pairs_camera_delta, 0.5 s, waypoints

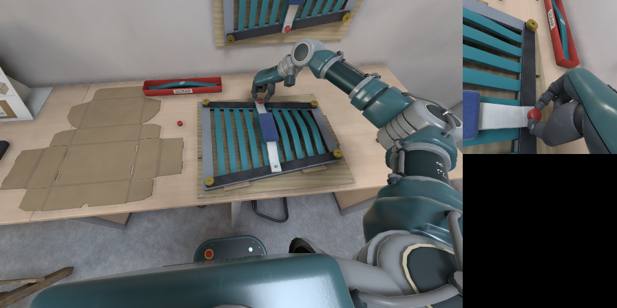R 114 -213 675, 0 50 87, -91 -35 20, 5, tips 15 34 124, 15 63 125, 7 45 63, -10 42 56, -22 42 51. Base. Head -6 60. Camera 533, 0 -49 -87

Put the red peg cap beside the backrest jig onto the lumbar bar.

position x=+0 y=+0 z=+0 rotation rx=+0.0 ry=-0.3 rz=+0.3 grip=+5 thumb thumb_x=+0 thumb_y=-3 thumb_z=+0 index index_x=+0 index_y=+3 index_z=+0 middle middle_x=+0 middle_y=+0 middle_z=+0 ring ring_x=+0 ring_y=-1 ring_z=+1 little little_x=+1 little_y=-1 little_z=+1 | base forward=+0 left=+0 turn_left=+0.0
